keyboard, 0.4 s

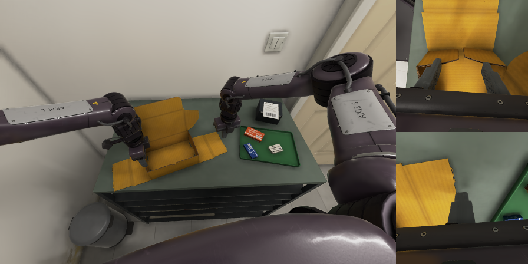R 130 632 470, 0 100 0, 97 0 26, 0. L -229 590 328, -1 100 1, -29 -2 96, 65. Base. Head -16 52. Camera 672, 0 79 61, 100 0 0

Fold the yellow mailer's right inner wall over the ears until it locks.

R> d6 f11 w5 q5
